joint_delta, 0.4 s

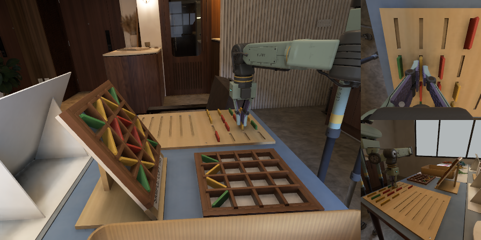R joints -34 101 86 128 78 87 15, 549 -192 30, 0 0 -100, 95 -31 0, 6. Torso joints 589. Base. Camera 1001 452 354, -28 -88 -38, -94 33 -5

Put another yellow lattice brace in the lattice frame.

R444527442479445533501494 B500500500
